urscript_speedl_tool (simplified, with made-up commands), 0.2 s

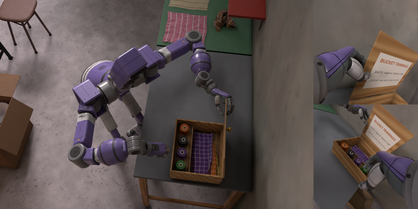R -8 1582 612, 1 100 0, 98 -1 20, 49, tips 15 15 125, 24 79 125, 6 79 126, -10 40 66. L 340 1544 819, 11 42 -90, -90 42 9, 14, tips 15 -32 124, 23 -61 126, 6 -61 125, -10 -40 66. Base. Camera 2583, -1 87 49, 100 1 0

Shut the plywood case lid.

right: speedl(in_tool([0.000, 0.000, 0.000, 0.00, 0.00, 0.00]), a=5)
right: rq_move(124)
right: set_thumb([0.000, 0.000, 0.000])
right: set_index([0.000, 0.000, 0.000])
right: set_middle([0.000, 0.000, 0.000])
right: set_ring([0.000, 0.000, 0.000])
left: speedl(in_tool([0.004, 0.024, -0.001, 0.01, 0.03, 0.15]), a=5)
left: rq_move(219)
left: set_thumb([0.000, 0.000, 0.000])
left: set_index([0.000, 0.000, 0.000])
left: set_middle([0.000, 0.000, 0.000])
left: set_ring([0.000, 0.000, 0.000])
set_base([0.000, 0.000, 0.00])
